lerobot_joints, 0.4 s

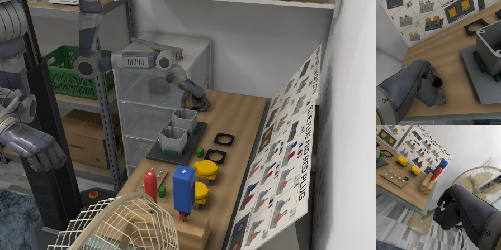R joints 16 -14 54 127 57 -89 -51, 287 -384 185, 26 -1 -97, 97 -1 26, 0, tips 18 37 106, 19 57 108, 6 44 74, -10 40 66, -21 39 60. L joints 36 -6 -22 96 5 -54 1, 448 244 7, 4 -14 -99, -97 -25 0, 22, tips 17 -21 106, 17 -72 107, 6 -43 74, -10 -40 66, -22 -39 60. Torso joints 657. Base. Camera 806 -897 743, -27 79 -55, 95 31 -1
{"right_j1.pos": 15.6, "right_j2.pos": -13.6, "right_j3.pos": 54.3, "right_j4.pos": 127.5, "right_j5.pos": 56.7, "right_j6.pos": -88.7, "right_j7.pos": -51.1, "right_grip.pos": 0, "right_thumb_x.pos": 17.6, "right_thumb_y.pos": 37.5, "right_thumb_z.pos": 106.3, "right_index_x.pos": 18.5, "right_index_y.pos": 56.6, "right_index_z.pos": 107.8, "right_middle_x.pos": 5.8, "right_middle_y.pos": 43.8, "right_middle_z.pos": 74.3, "right_ring_x.pos": -10.1, "right_ring_y.pos": 40.1, "right_ring_z.pos": 65.9, "right_little_x.pos": -21.2, "right_little_y.pos": 39.0, "right_little_z.pos": 59.6, "left_j1.pos": 35.5, "left_j2.pos": -5.9, "left_j3.pos": -22.0, "left_j4.pos": 96.2, "left_j5.pos": 5.2, "left_j6.pos": -53.5, "left_j7.pos": 1.1, "left_grip.pos": 23, "left_thumb_x.pos": 16.5, "left_thumb_y.pos": -21.1, "left_thumb_z.pos": 105.9, "left_index_x.pos": 16.7, "left_index_y.pos": -72.5, "left_index_z.pos": 107.3, "left_middle_x.pos": 6.1, "left_middle_y.pos": -43.4, "left_middle_z.pos": 74.4, "left_ring_x.pos": -9.9, "left_ring_y.pos": -40.4, "left_ring_z.pos": 65.9, "left_little_x.pos": -21.6, "left_little_y.pos": -39.0, "left_little_z.pos": 59.5, "t1.pos": 657.4, "forward.pos": 0.0, "left.pos": 0.0, "turn_left.pos": 0.0}

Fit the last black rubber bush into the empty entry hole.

{"right_j1.pos": 15.7, "right_j2.pos": -13.5, "right_j3.pos": 54.4, "right_j4.pos": 127.5, "right_j5.pos": 56.7, "right_j6.pos": -88.8, "right_j7.pos": -51.1, "right_grip.pos": 0, "right_thumb_x.pos": 17.2, "right_thumb_y.pos": 37.2, "right_thumb_z.pos": 106.8, "right_index_x.pos": 19.2, "right_index_y.pos": 56.3, "right_index_z.pos": 107.9, "right_middle_x.pos": 5.7, "right_middle_y.pos": 43.9, "right_middle_z.pos": 74.6, "right_ring_x.pos": -10.2, "right_ring_y.pos": 40.1, "right_ring_z.pos": 66.0, "right_little_x.pos": -20.8, "right_little_y.pos": 39.0, "right_little_z.pos": 59.5, "left_j1.pos": 35.3, "left_j2.pos": -5.7, "left_j3.pos": -21.9, "left_j4.pos": 98.5, "left_j5.pos": 5.0, "left_j6.pos": -56.1, "left_j7.pos": 1.5, "left_grip.pos": 23, "left_thumb_x.pos": 16.1, "left_thumb_y.pos": -21.1, "left_thumb_z.pos": 106.3, "left_index_x.pos": 16.2, "left_index_y.pos": -72.8, "left_index_z.pos": 107.3, "left_middle_x.pos": 6.1, "left_middle_y.pos": -43.5, "left_middle_z.pos": 74.0, "left_ring_x.pos": -9.9, "left_ring_y.pos": -40.4, "left_ring_z.pos": 66.0, "left_little_x.pos": -21.4, "left_little_y.pos": -39.0, "left_little_z.pos": 59.6, "t1.pos": 657.2, "forward.pos": 0.2, "left.pos": 0.0, "turn_left.pos": 0.0}
